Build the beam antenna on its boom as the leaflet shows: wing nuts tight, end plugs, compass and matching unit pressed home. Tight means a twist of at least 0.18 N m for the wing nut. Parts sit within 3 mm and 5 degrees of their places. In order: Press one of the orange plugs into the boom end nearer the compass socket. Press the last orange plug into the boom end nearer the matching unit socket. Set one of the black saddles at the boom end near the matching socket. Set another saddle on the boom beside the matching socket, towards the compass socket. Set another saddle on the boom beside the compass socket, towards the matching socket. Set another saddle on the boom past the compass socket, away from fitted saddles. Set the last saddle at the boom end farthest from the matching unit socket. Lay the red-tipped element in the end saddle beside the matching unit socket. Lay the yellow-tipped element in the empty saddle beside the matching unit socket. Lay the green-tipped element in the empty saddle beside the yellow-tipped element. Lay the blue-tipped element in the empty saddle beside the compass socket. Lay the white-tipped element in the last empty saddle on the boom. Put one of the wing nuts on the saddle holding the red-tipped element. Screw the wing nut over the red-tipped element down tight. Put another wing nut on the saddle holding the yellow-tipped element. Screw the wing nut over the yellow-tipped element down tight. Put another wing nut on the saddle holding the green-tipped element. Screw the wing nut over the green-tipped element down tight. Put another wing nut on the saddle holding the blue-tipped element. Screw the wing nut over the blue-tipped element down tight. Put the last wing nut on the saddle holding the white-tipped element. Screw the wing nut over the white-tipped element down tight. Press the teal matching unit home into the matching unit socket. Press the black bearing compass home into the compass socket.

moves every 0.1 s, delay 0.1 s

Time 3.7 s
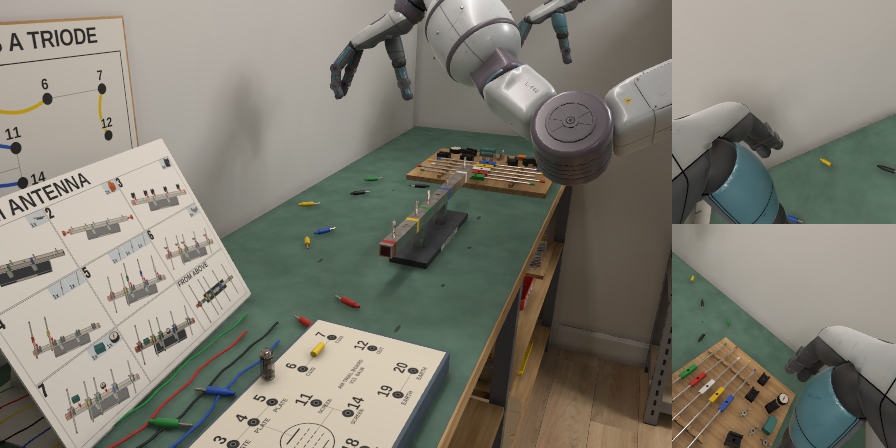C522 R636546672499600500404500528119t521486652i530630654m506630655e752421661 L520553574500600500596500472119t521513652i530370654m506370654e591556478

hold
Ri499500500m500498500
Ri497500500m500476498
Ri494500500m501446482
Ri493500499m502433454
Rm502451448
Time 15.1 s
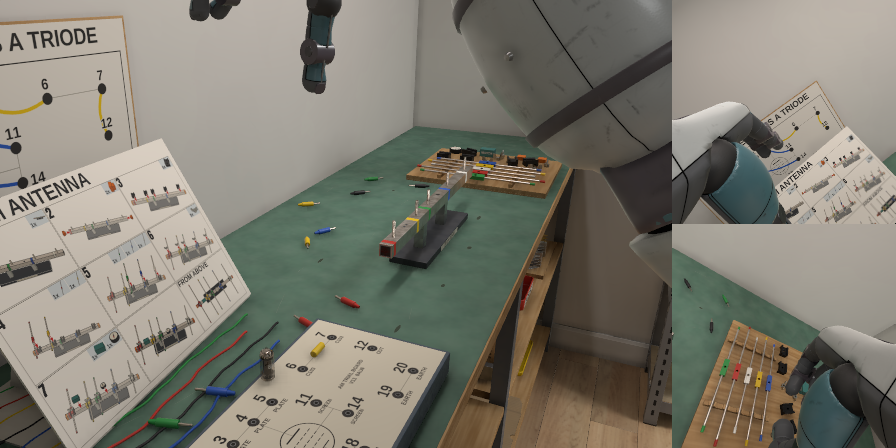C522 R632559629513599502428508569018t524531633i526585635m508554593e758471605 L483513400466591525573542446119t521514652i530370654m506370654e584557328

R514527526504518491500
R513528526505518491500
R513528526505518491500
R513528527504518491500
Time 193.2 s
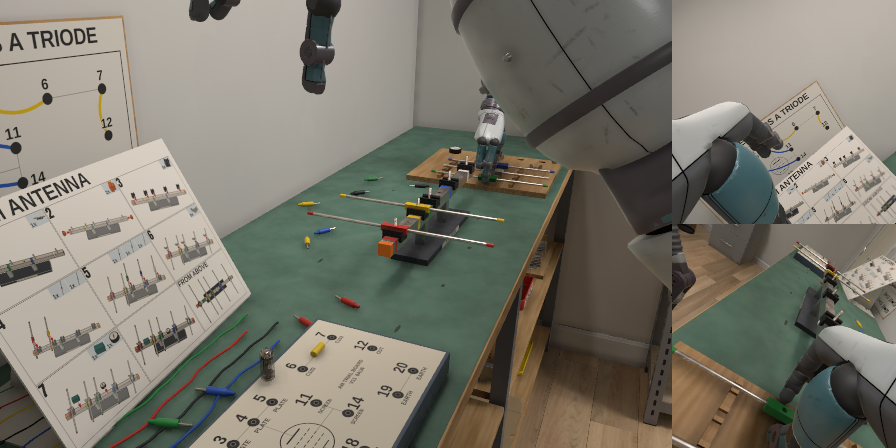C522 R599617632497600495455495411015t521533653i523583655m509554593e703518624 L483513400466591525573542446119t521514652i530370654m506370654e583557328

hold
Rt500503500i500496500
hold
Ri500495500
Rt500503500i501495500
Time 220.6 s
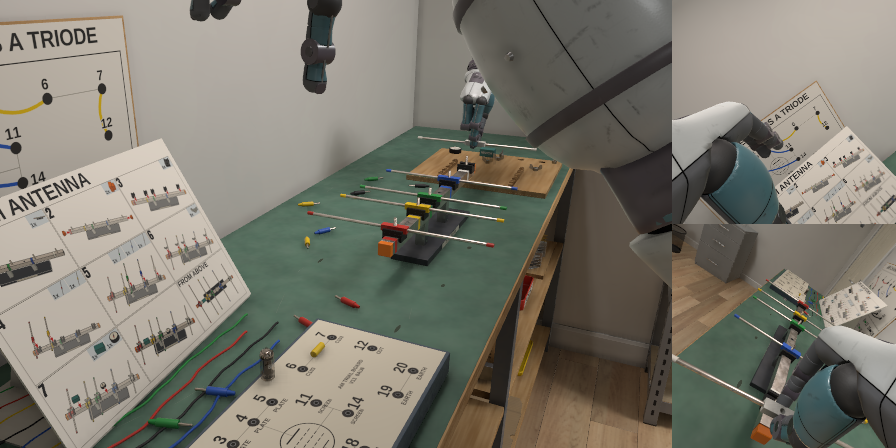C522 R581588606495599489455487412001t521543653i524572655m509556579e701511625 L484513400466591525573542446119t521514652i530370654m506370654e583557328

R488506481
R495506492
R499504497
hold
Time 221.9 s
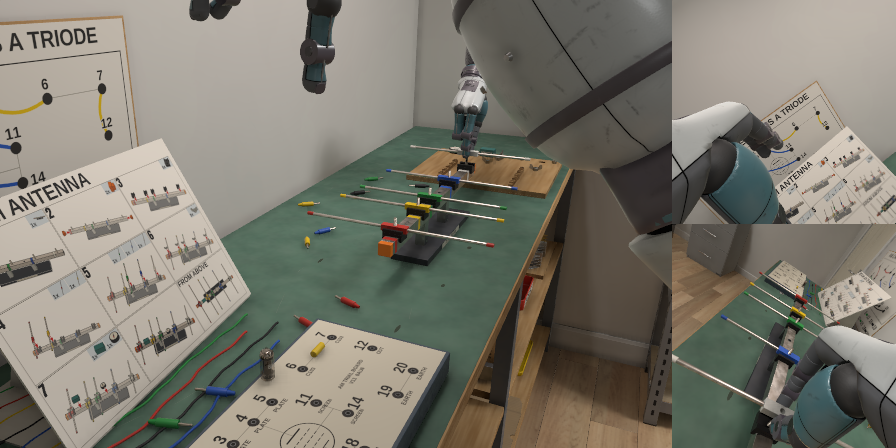C522 R576592599497600491451491414001t521543653i524572655m509556579e696512625 L483513400466591525573542446119t521514652i530370654m506370654e583557328

R500500500
hold
hold
hold
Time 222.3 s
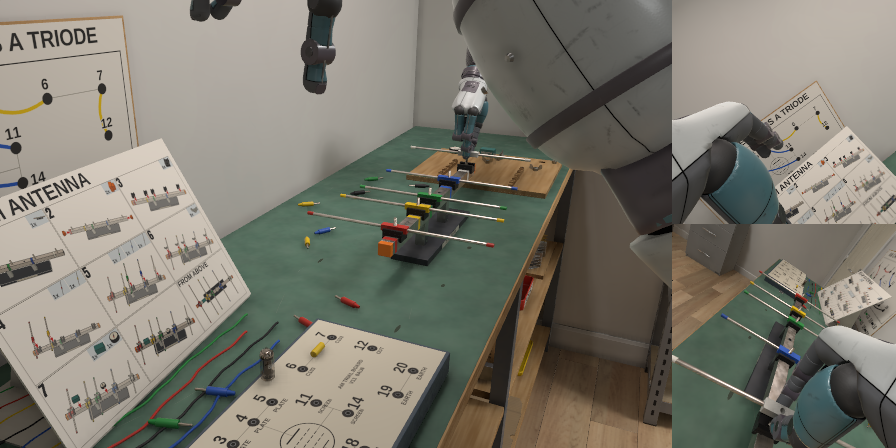C522 R577592599497600492450491414000t521543653i524572655m509556579e696512625 L484513400466591525573542446119t521514652i530370654m506370654e583557328

hold
hold
hold
R500500501t503510497
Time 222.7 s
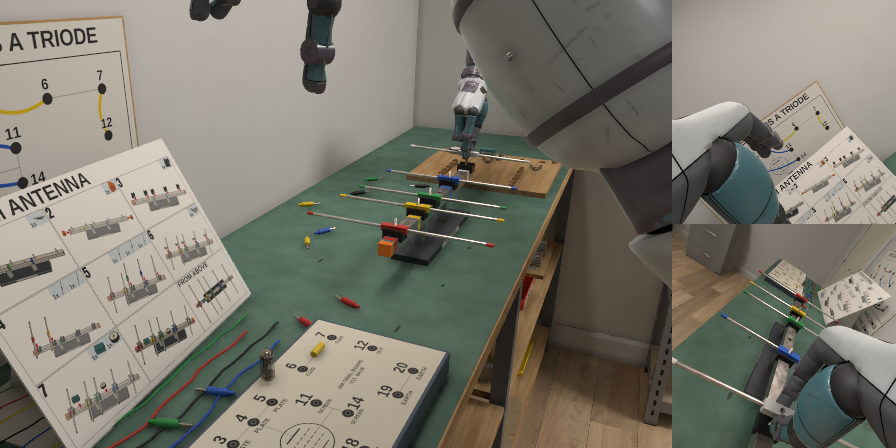C522 R577592599497600492450491414000t521543653i524572655m509556579e696512625 L484513400466591525573542446119t521514652i530370654m506370654e583557328

R499501501
hold
R500502499
R501502499
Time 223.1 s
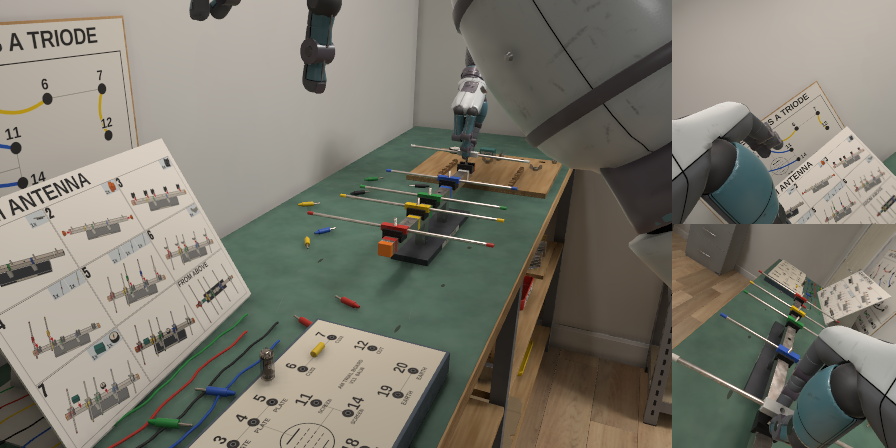C522 R576592599496600492450491414001t522543653i524572655m509556579e696512625 L484513400466591525573542446119t521514652i530370654m506370654e583557328

R502501500
hold
R501501501
R500501502
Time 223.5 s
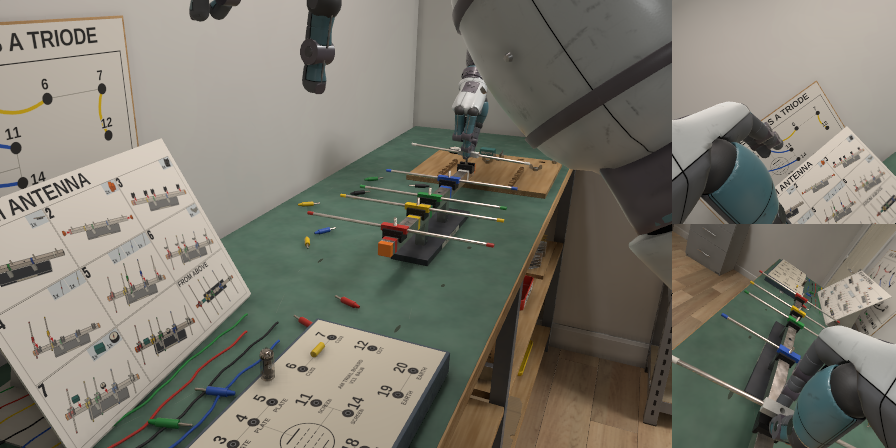C522 R577592599496600492450491414001t522543653i524572655m509556579e697512625 L483513400466591525573542446119t521514652i530370654m506370654e583557328

R499501502
hold
R499501500
hold
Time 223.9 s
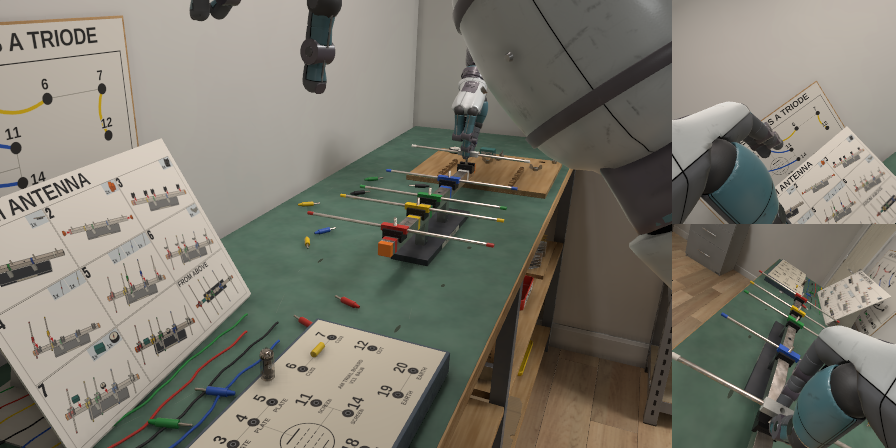C522 R577592599497600492450491414001t522543653i524572655m509556579e696512625 L484513400466591525573542446119t521514652i530370654m506370654e583557328

R500501499
hold
hold
hold
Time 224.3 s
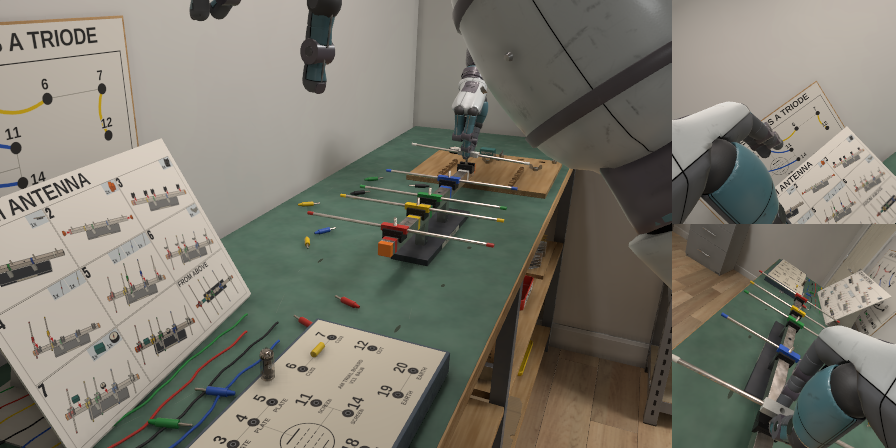C522 R577592599496600492450491414001t522543653i524572655m509556579e696512625 L484513400466591525573542446119t521514652i530370654m506370654e583557328

R498498500500498498500
R496494500501497496500
R496494500501497496500
hold
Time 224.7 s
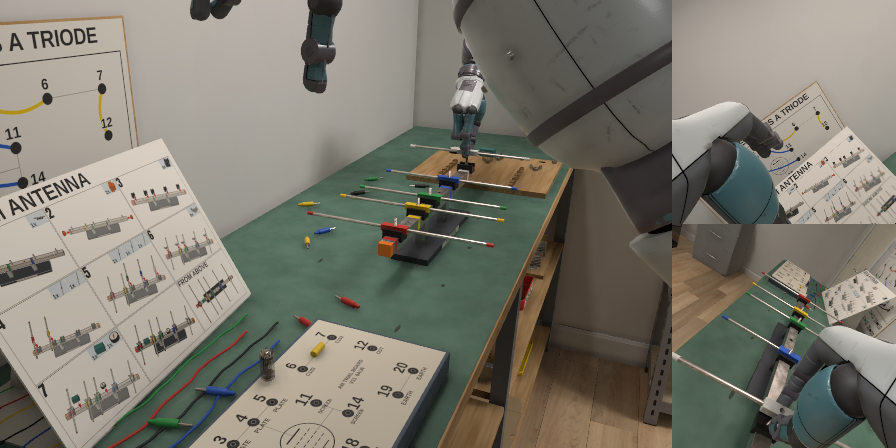C522 R576591599500600492453493412001t522543653i524572655m509556579e694512625 L484513400466591525573542446119t521514652i530370654m506370654e583557328

R500500500
hold
hold
R500501500501500501500
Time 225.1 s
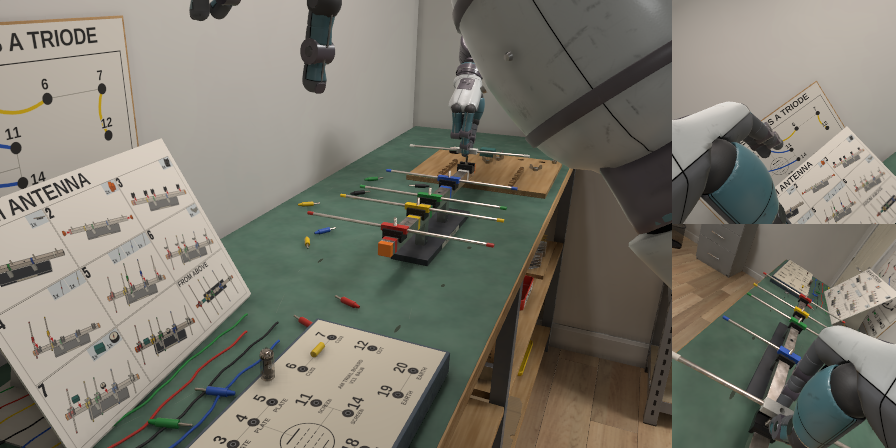C522 R576590599501600492453494412001t522543653i524572655m509556579e693512625 L484513400466591525573542446119t521514652i530370654m506370654e583557328

R500502500501500502500
R501504500
R501505500
R500505500
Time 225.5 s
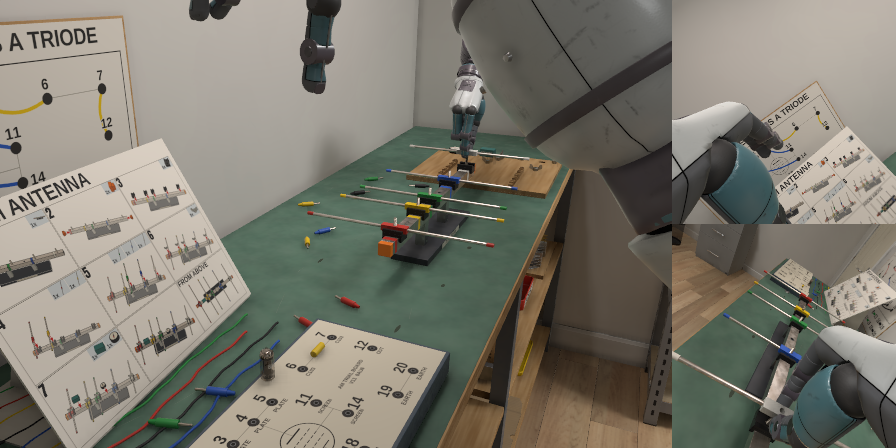C522 R576592599499600493453494412001t522543653i524572655m509556579e694512625 L483513400466591525573542446119t521514652i530370654m506370654e583557328

R499505501
R500506500
R500506500
R500506500
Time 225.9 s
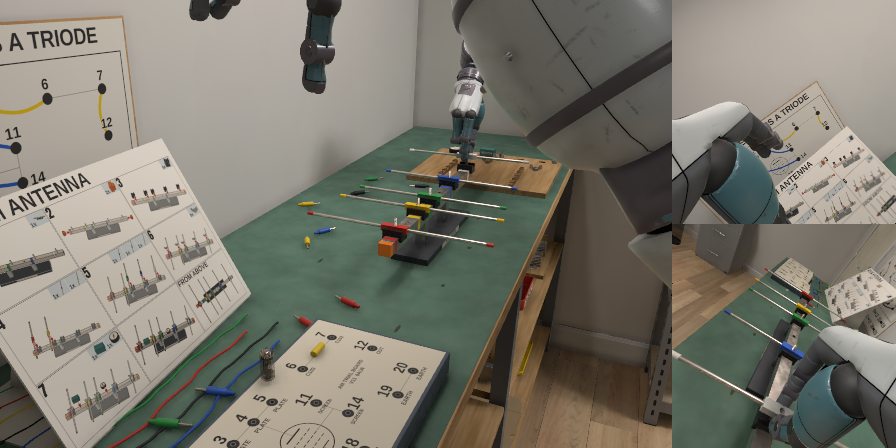C522 R576594599499600493453494412001t522543653i524572655m509556579e693513624 L483513400466591525573542446119t521514652i530370654m506370654e583557328

R500505500
R500505500
R500505500
hold
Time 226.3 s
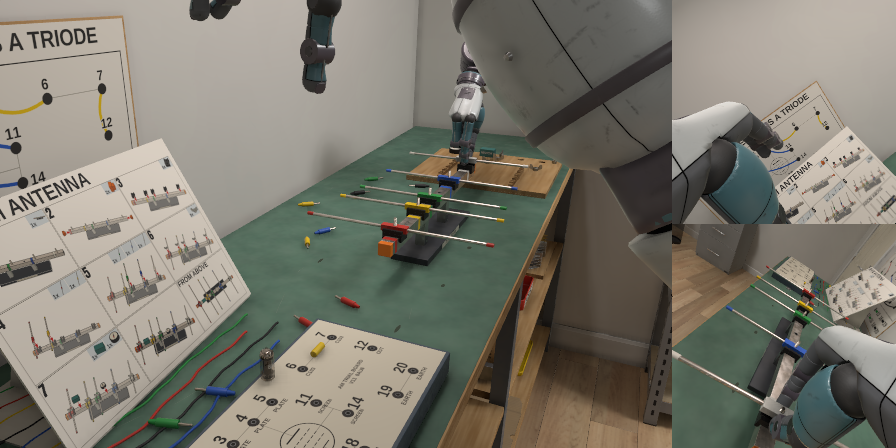C522 R576596599499600493453494412001t522543653i524572655m509556579e693514624 L484513400466591525573542446119t521514652i530370654m506370654e583557328

R500500500
hold
hold
hold
hold
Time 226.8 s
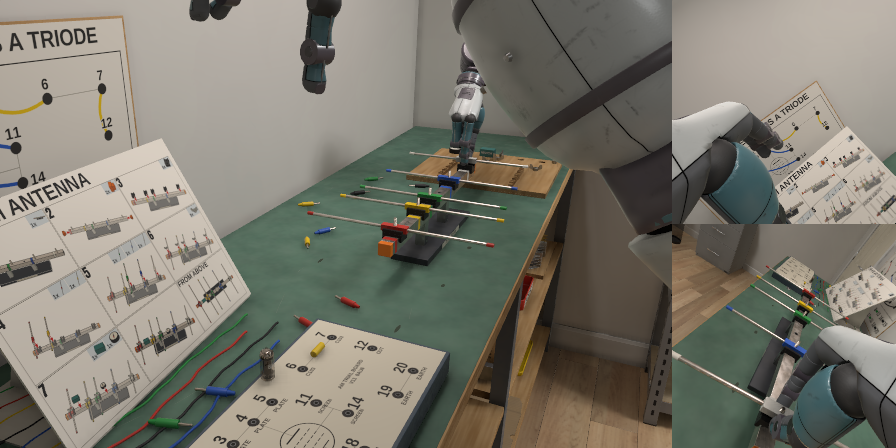C522 R576596599499600493453494412001t522543653i524572655m509556579e693514624 L484513400466591525573542446119t521514652i530370654m506370654e583557328

hold
Rt501507498i501493498
Rt500502500i500498500
Rt500499500i500501500
hold
Rt500499500i500501500
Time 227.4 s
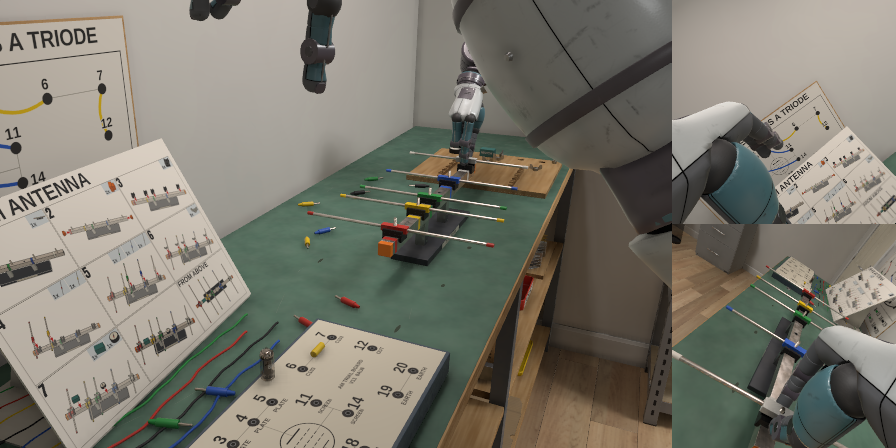C522 R576596599499600493453494412003t522541653i524573655m509556579e693514624 L484513400466591525573542446119t521514652i530370654m506370654e583557328

Rt500499500i500501500
Rt500496500i499504500
Rt500491500i499509499m500499505
Rt500486500i498514499
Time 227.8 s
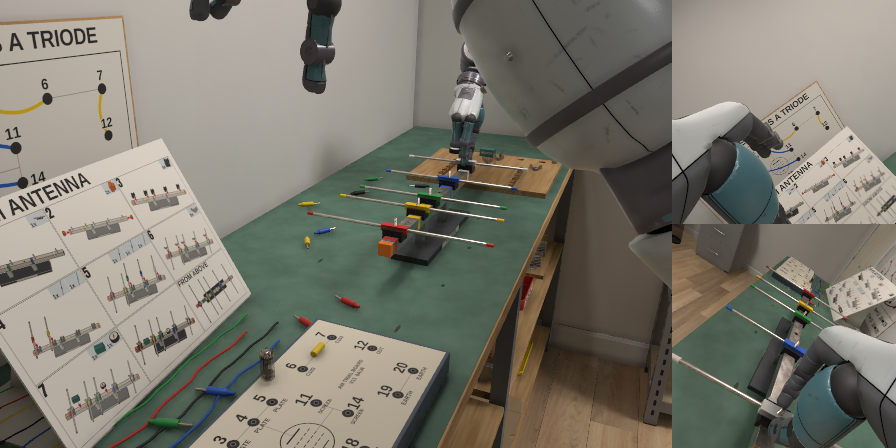C522 R576596599499600493453494412006t522539653i524576655m509556579e693514624 L484513400466591525573542446119t521514652i530370654m506370654e583557328

Rt500487500i498513500m500499510
Rt500493500m500500506
hold
Rm500500503
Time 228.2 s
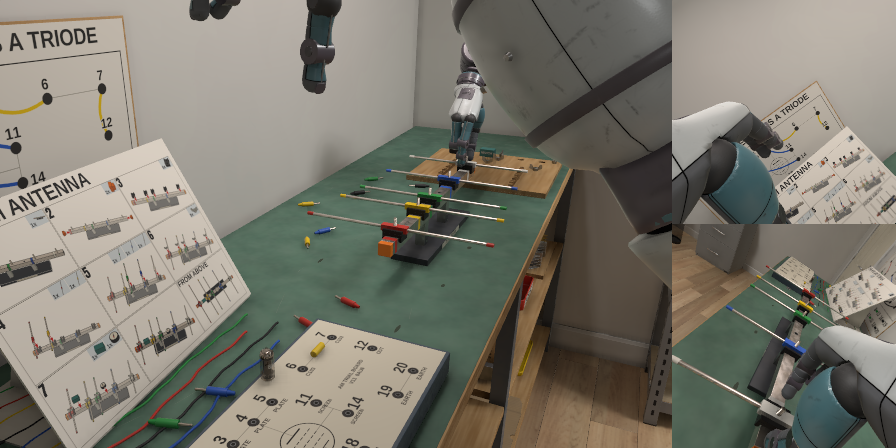C522 R576596599499600493453494412026t522526653i522590655m509555588e693514624 L483513400466591525573542446119t521514652i530370654m506370654e583557328

Rm500500503
R500499500
R500494500m500500503
R501488501
R502481503
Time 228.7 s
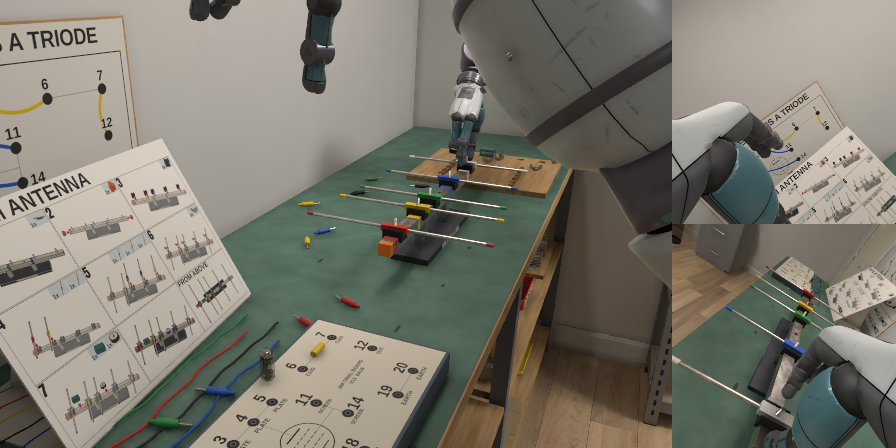C522 R576595599499600493453494412026t522526653i522590655m509554591e693514624 L483513400466591525573542446119t521514652i530370654m506370654e583557328

R507480507
R515486515
R525495525500499500500
R533503533500498500500e525496500
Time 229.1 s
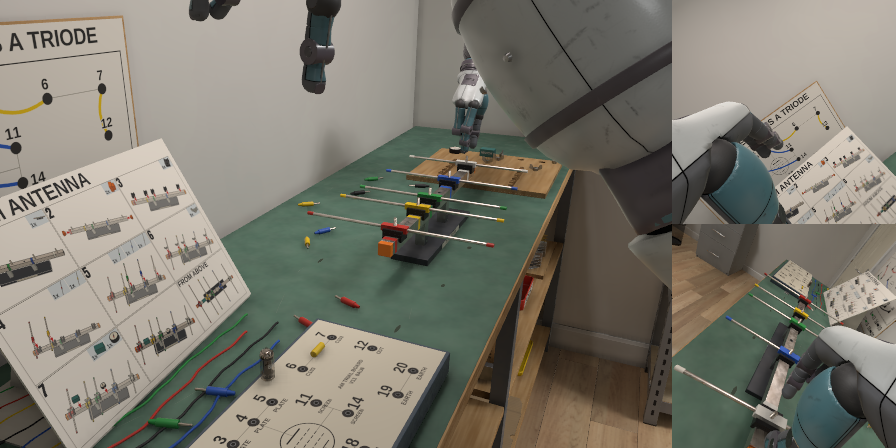C522 R579588602499600494453494412026t522526653i522590655m509554593e697512625 L483513400466591525573542446119t521514652i530370654m506370654e583557328

R538508537500498500500e527495499
R539510538501498500500
R539510538501498500500
R540511538500498499500
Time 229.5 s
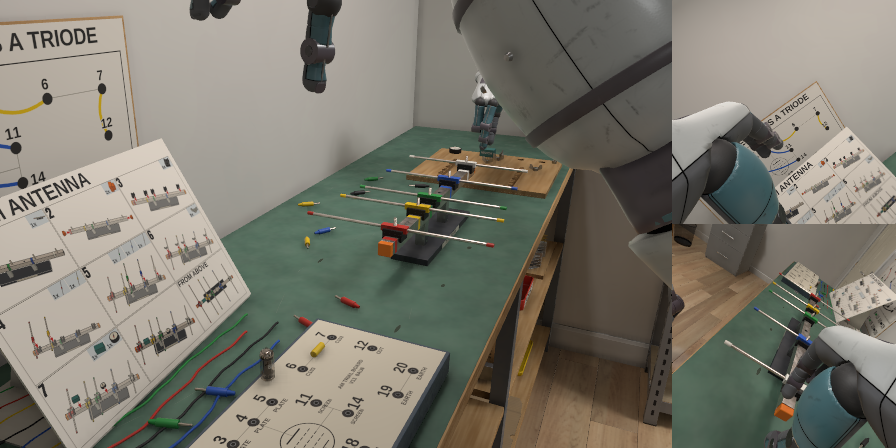C522 R593590617498600494456494410026t522526653i522590655m509554593e708510624 L484512401466591525573542446119t521514652i530370654m506370654e583557328

R539509539501498499500
R539509538501498499500
R539510538501498500500e516496498
R540510538501498500500
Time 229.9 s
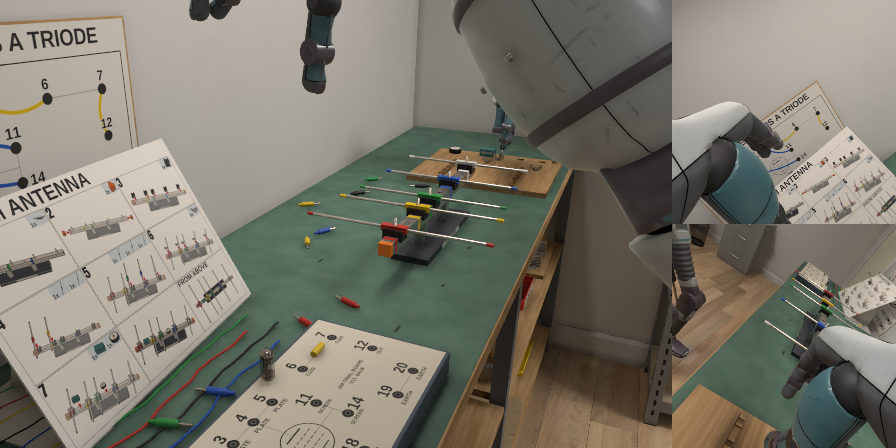C522 R610594633499600495458495409026t522526653i522590655m509554593e717511623 L483513400466591525573542446119t521514652i530370654m506370654e583557328

R539509538501498500500
R539510538501498499500
R539510539501498499500
R539510538501498499500
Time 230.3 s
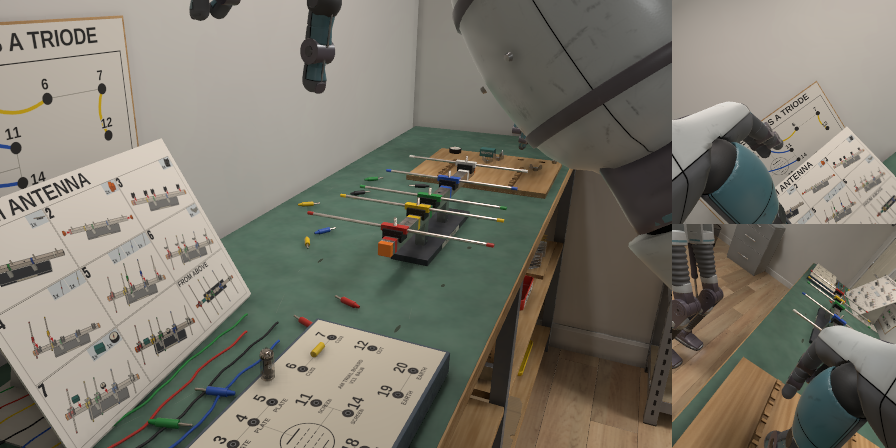C522 R626598649498600496461495408026t522526653i522590655m509554593e723510622 L484513400466591525573542446119t521514652i530370654m506370654e583557328

R539510538501498499500
R539510538501498499500e497501501
R538510538501498500500
R537509537501498500500
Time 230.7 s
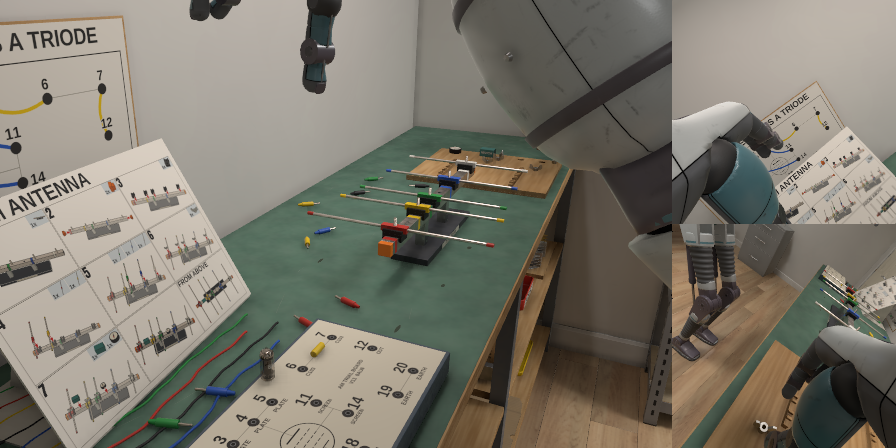C522 R643602665498600496464496407026t522526653i522590655m509554593e724511622 L484513400466591525573542446119t521514652i530370654m506370654e583557328

R534509533501498499500
R525507525
R515505516501499499500
hold
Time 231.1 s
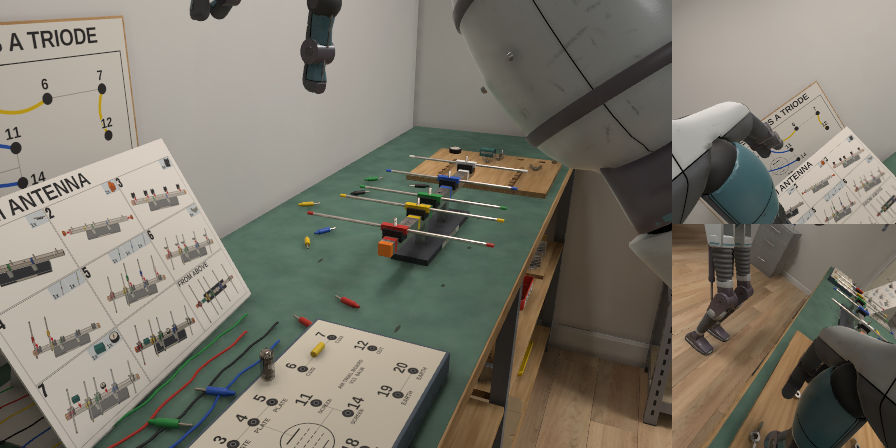C522 R657605678498600496466496406026t522526653i522590655m509554593e721513622 L484513401466591525573542446119t521514652i530370654m506370654e583557328

R501500501
hold
R500500500
R500502500
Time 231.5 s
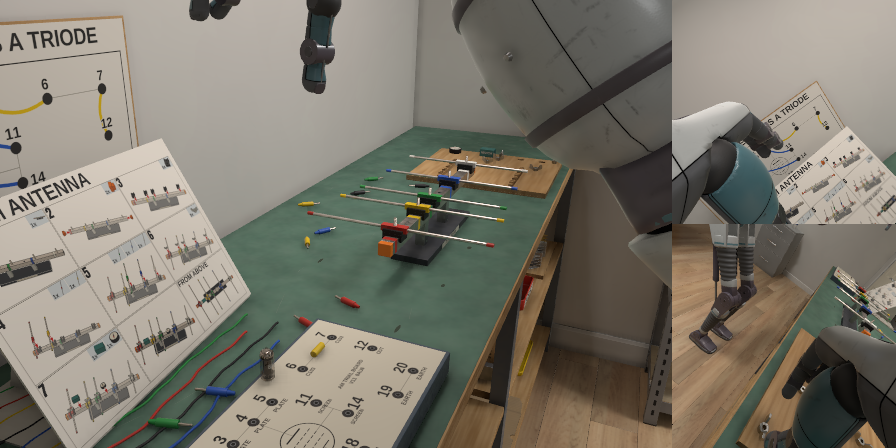C522 R659606680498600497467497406026t522526653i522590655m509554593e720514622 L483513400466591525573542446119t521514652i530370654m506370654e583557328

R500506501
R500511501
R499516500500501500500
R499519500
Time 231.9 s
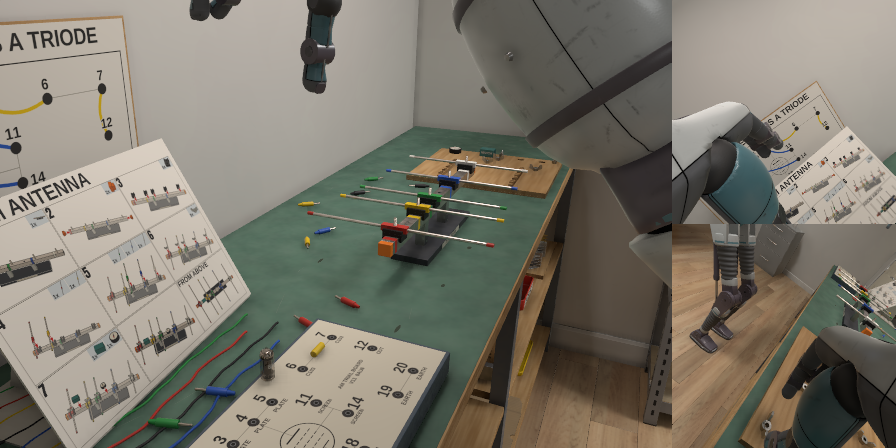C522 R659608680499600497466497406026t522526653i522590655m509554593e719515622 L484513400466591525573542446119t521514652i530370654m506370654e583557328

R500519500
R500516500e492502501
R500512500e495502500
R500506500e498501500
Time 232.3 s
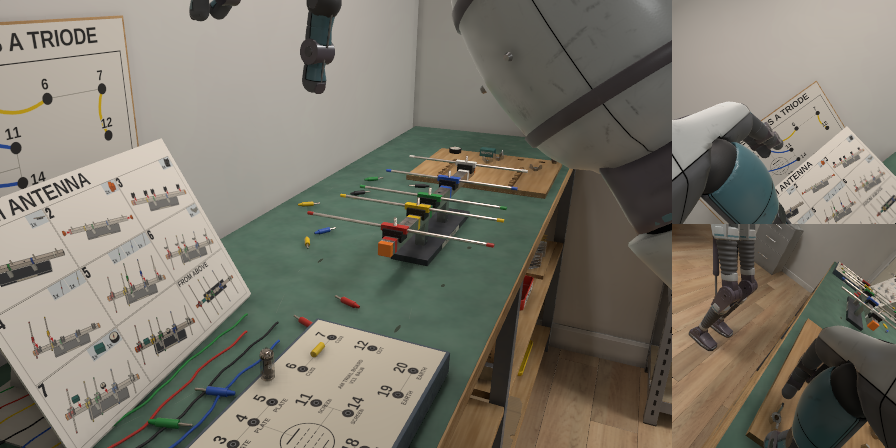C522 R659616680499600497466497406026t522526653i522590655m509554593e716517623 L484513400466591525573542446119t521514652i530370654m506370654e583557328

hold
R500500500
hold
hold
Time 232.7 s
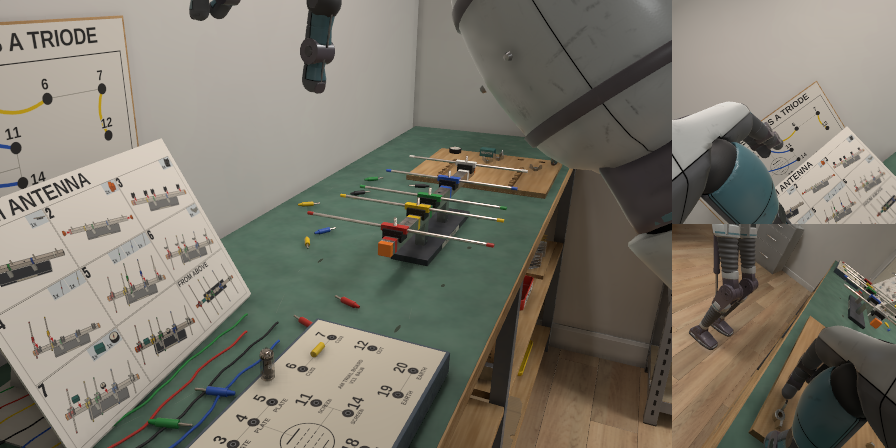C522 R659617680499600497466497406026t522526653i522590655m509554593e715518623 L484513400466591525573542446119t521514652i530370654m506370654e583557328

Rt500502500i501497500
Rt500505500i501495500
hold
Rt500504500i500495500
Rt500503500i500495500
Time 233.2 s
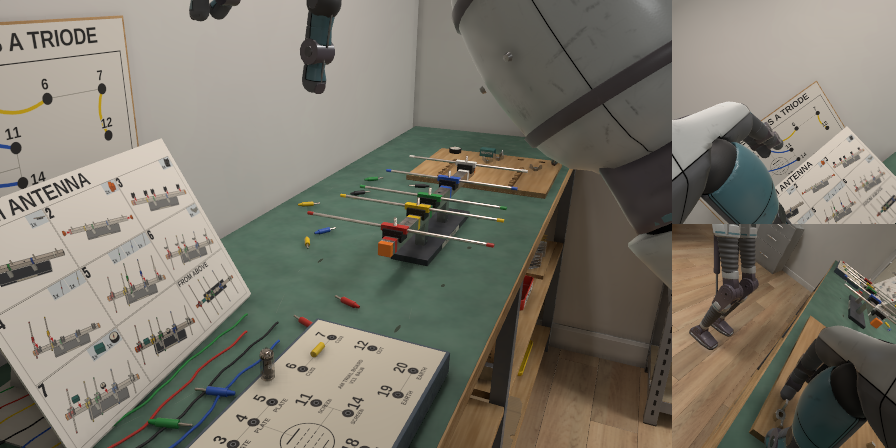C522 R659618680499600497466497406020t522530653i523586655m509554593e715518623 L483513400466591525573542446119t521514652i530370654m506370654e583557328

Rt499503500i500495500
Rt499500500i500499500
Rt500503499i500496499m500500499
Rt501507498i501492498m500500496
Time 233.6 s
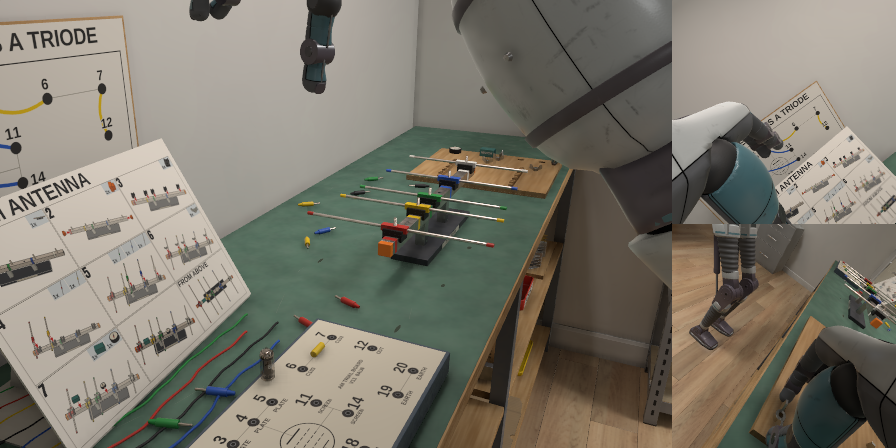C522 R659617680499600497466497406017t521531653i523583655m509554593e715518623 L483513400466591525573542446119t521514652i530370654m506370654e583557328

Rt502512497i502489497
R500499500t501511498m500500496
R500495500t501511498i501489497m500500496
R499489500m500500496
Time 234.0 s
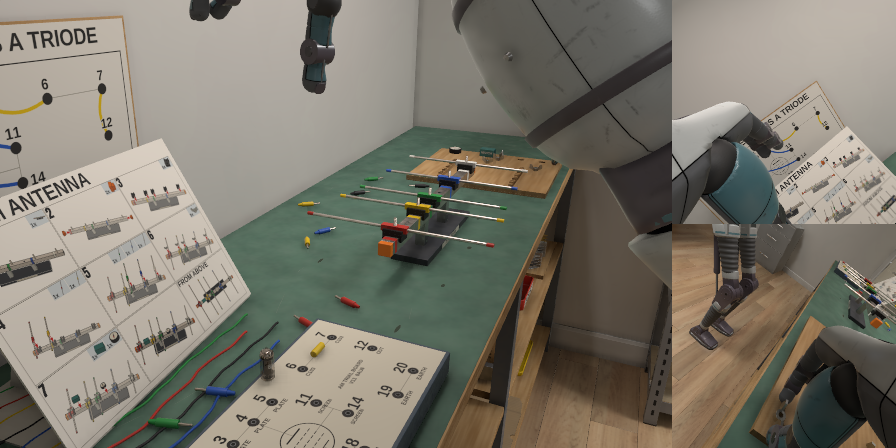C522 R659617680499600497466497406015t522532653i523582654m509554589e716518623 L483513400466591525573542446119t521514652i530370654m506370654e583557328

R498482498i501490498m500500496
R495476493500501500500m500500496
R488473483
R481472473500502500500m500500496
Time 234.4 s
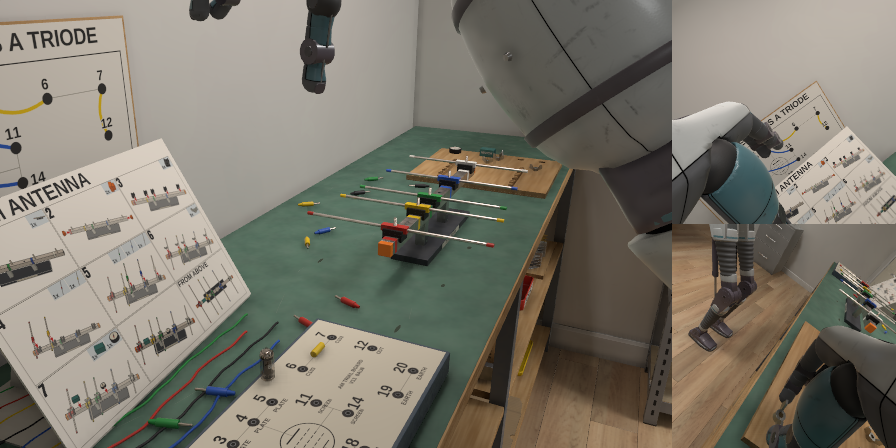C522 R658611679499600497465497406015t522532653i523582655m509554584e719515622 L483513401466591525573542446119t521514652i530370654m506370654e583557328

R475473464500503500500
R472473460
R470473459499502501500m500501498
R470474459499503501500
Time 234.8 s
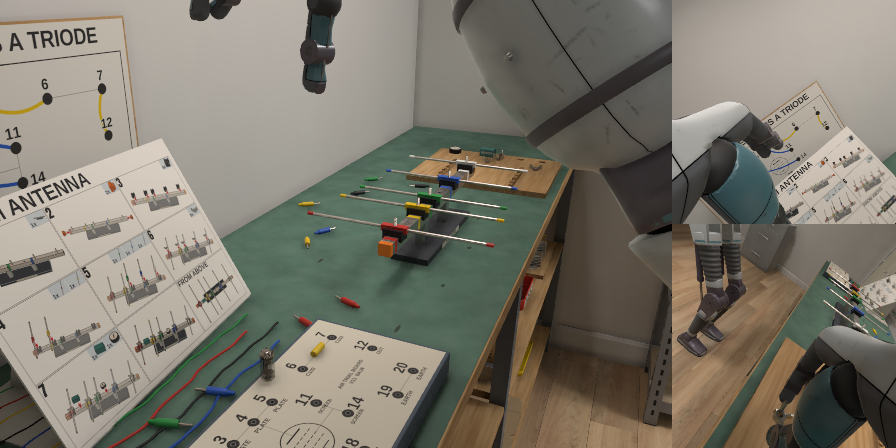C522 R648599666499600498462498407015t522533653i523582655m509554580e729509621 L484513400466591525573542446119t521514652i530370654m506370654e583557328

R470476458498503501500
R470480457498503501500
R468487456499503500500
R467493455499503500500
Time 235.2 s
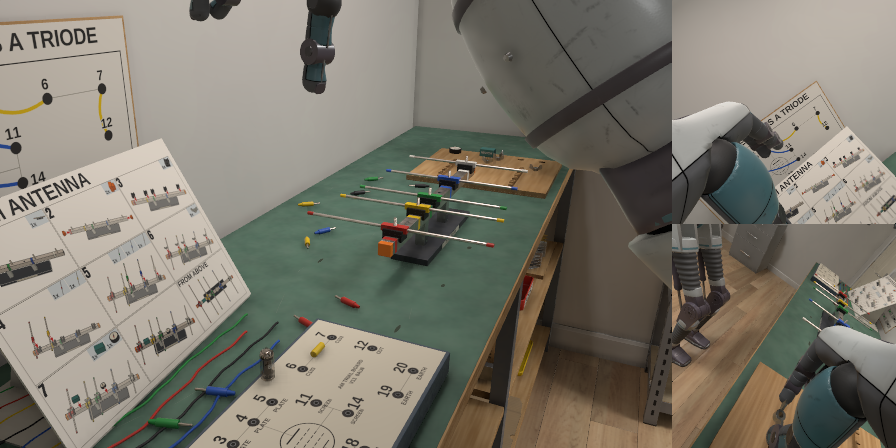C522 R634589646498600498458497409016t522533653i523582655m509555579e734506619 L484513400466591525573542446119t521514652i530370654m506370654e583557328

R466497454499502501500e494498502
R466498453499502501500
R466499453499503501500
R467501453499503501500
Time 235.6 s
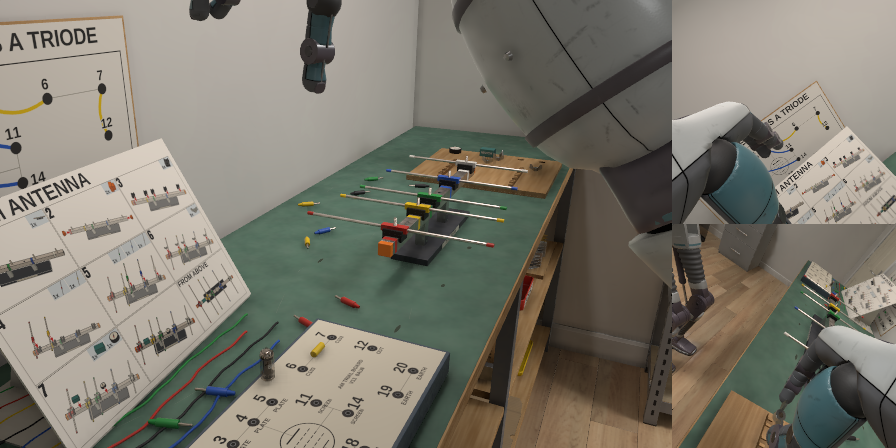C522 R622587630499600498455498410016t522533653i523582655m509555579e732506620 L483513400466591525573542446119t521514652i530370654m506370654e583557328

R466500454499503501500
R466500453499503501500e481502505
R466500453499503501500
R466499453
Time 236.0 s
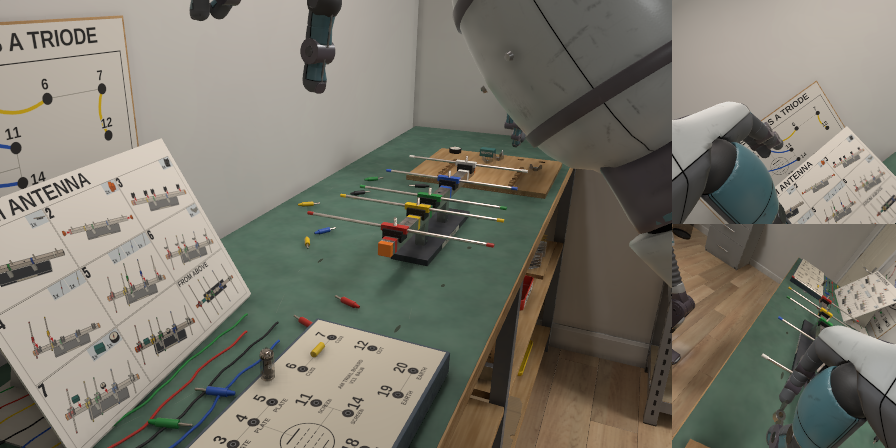C522 R608587610499600497452497413016t522533653i523582655m509555579e726507622 L484513400466591525573542446119t521514652i530370654m506370654e583557328

R467499453499502501500
R467500453499503501500
R466500453500503501500e469503504
R466499453500503501500e465502503
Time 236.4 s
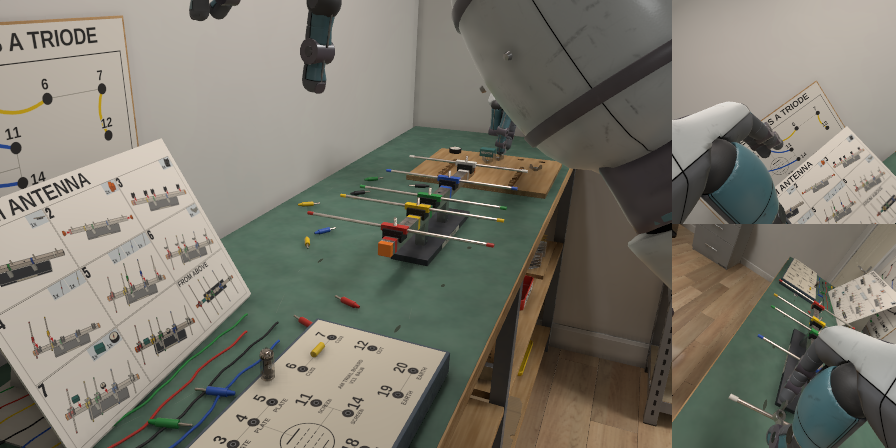C522 R594587591498600497449496414016t522533653i523582655m509555579e715510624 L483513400466591525573542446119t521514652i530370654m506370654e583557328

R466499454500503501500e464503502
R467500453e461505501
R467500453499502500500e458505500
R466499453499503501500e458503499
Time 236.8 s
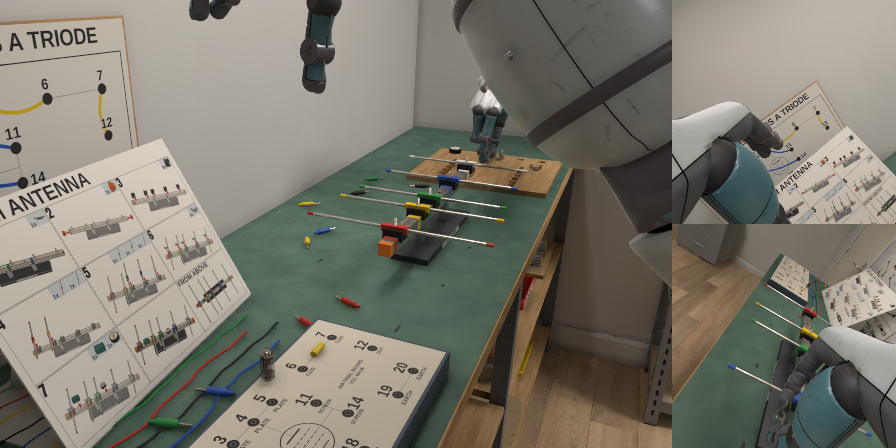C522 R580587571498600497445497416016t522533653i523582655m509555579e700511625 L483513400466591525573542446119t521514652i530370654m506370654e583557328

R466499454500503501500e457502497
R467500454500503501500e455502495
R466498454500503501500e454501493
R467500453500503501500e453501491
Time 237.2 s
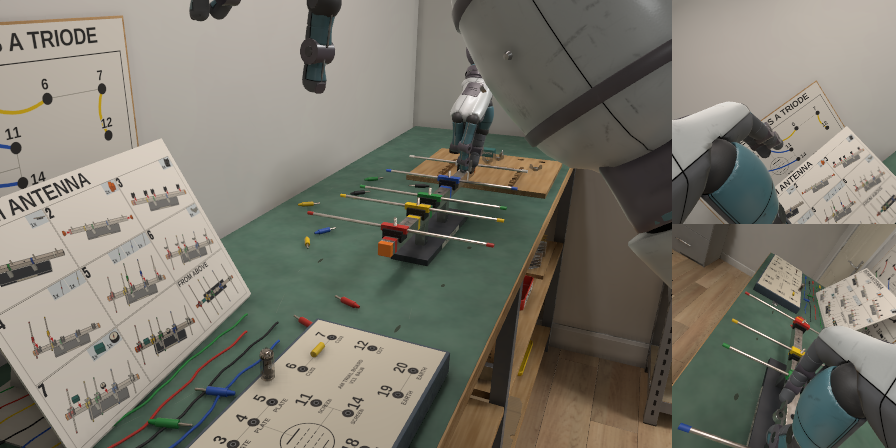C522 R566586552498600497442496418016t522533653i523582655m509555579e681512624 L483513400466591525573542446119t521514652i530370654m506370654e583557328

R467500453500503501500e452501488
R467500454e451501486
R466499454500502501500e450500483
R466500454500503501500e451501481
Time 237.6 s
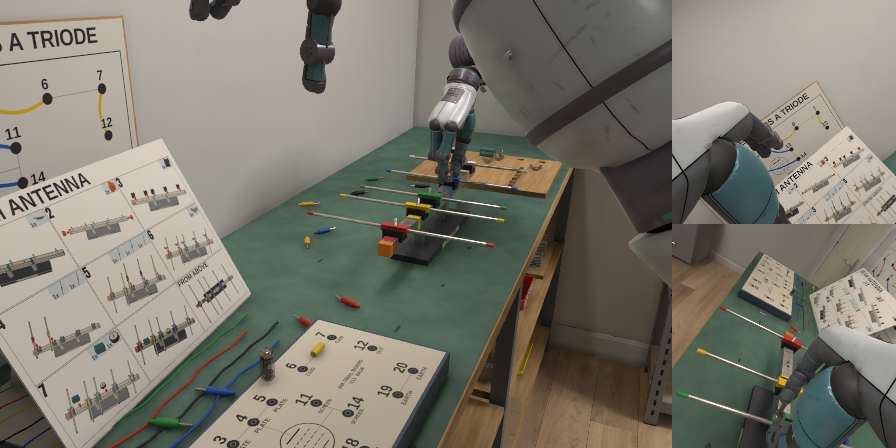C522 R553586532498600497439496421016t522533653i523582655m509555579e661512619 L483513400466591525573542446119t521514652i530370654m506370654e583557328

R466499454500503501500e452500478
R467500454500503501500e453501476
R467499453500503501500e453501474
R468501455500503501500e456502472
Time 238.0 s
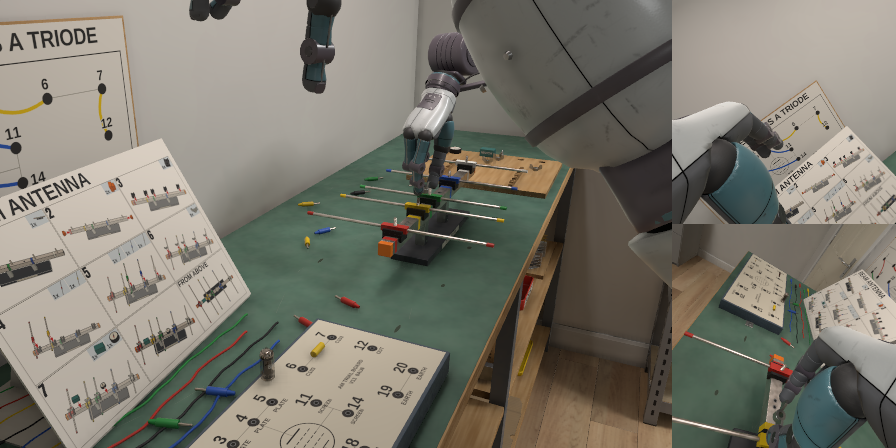C522 R539585513498600497436496423016t522533653i523582655m509555579e640512610 L483513400466591525573542446119t521514652i530370654m506370654e583557328

R471503461500502501500e462503474
R477505469500502501500e471503478
R487509482
R493506493
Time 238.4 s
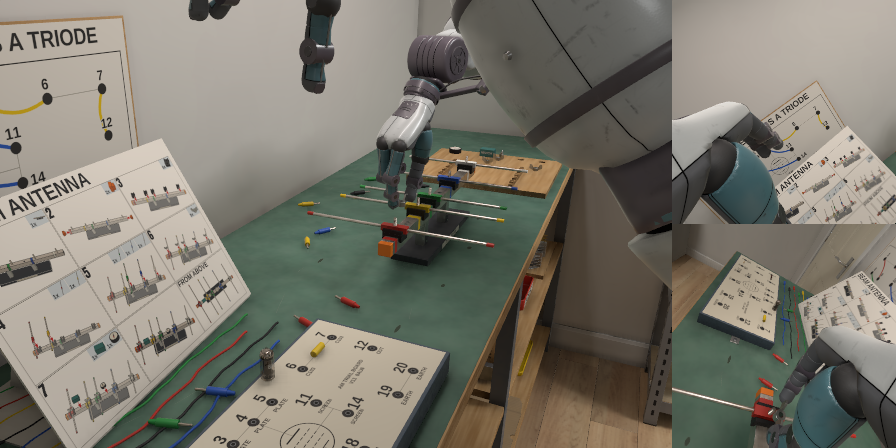C522 R528587496498600497434496425016t522533653i523582655m509555579e624513599 L483513400466591525573542446119t521514652i530370654m506370654e583557328

hold
hold
hold
R500501500
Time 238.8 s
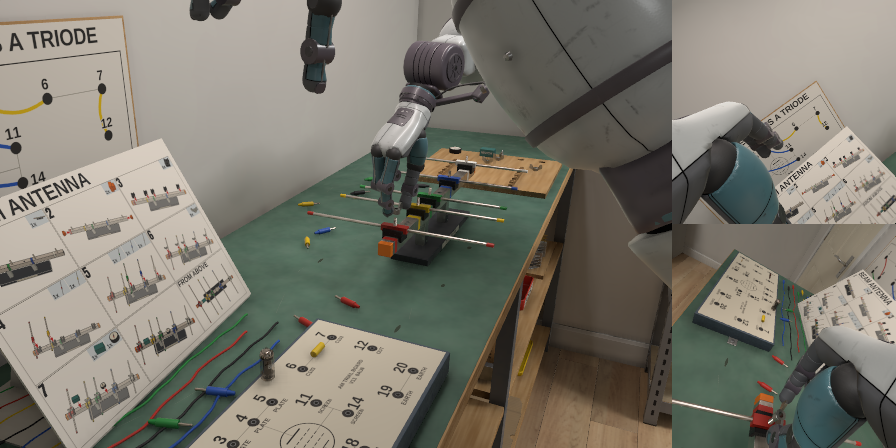C522 R526588494497600497434496425016t522533653i523582655m509555579e622514597 L484513401466591525573542446119t521514652i530370654m506370654e583557328

Rt502511498
hold
R500500500
R500501499
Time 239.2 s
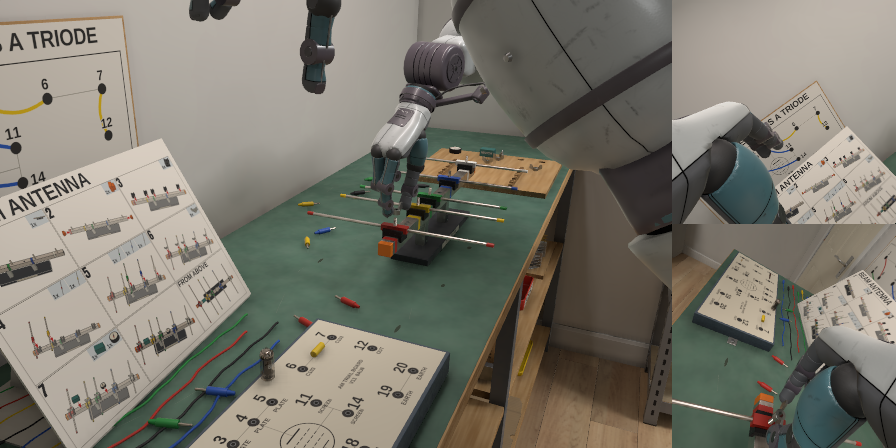C522 R526588494497600497434496425016t522533653i523582655m509555579e622514597 L483513400466591525573542446119t521514652i530370654m506370654e583557328

R499503499500501499500
R499506499
R500506500
R500506500
